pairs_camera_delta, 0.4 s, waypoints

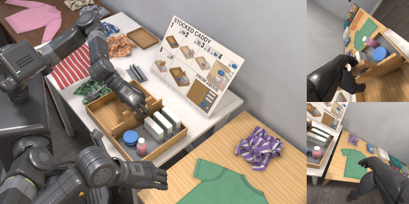R -34 232 762, -1 65 76, 94 -24 22, 96, tips 15 -12 123, 21 106 124, 4 106 125, -13 107 122, -28 104 102. L -66 31 1067, 25 44 86, -76 -47 46, 55, tips 15 -12 124, 24 -82 125, 6 -81 125, -10 -41 68, -22 -39 59. Base. Camera 1805, 1 -65 -76

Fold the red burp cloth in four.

R: position x=+0 y=+0 z=+0 | L: position x=+0 y=-1 z=-2 grip=+1 thumb thumb_x=+0 thumb_y=+1 thumb_z=+0 index index_x=+0 index_y=+0 index_z=+0 middle middle_x=+0 middle_y=+0 middle_z=+0 ring ring_x=+1 ring_y=+0 ring_z=+0 little little_x=+0 little_y=+0 little_z=+0 | base forward=+0 left=+0 turn_left=+0.0
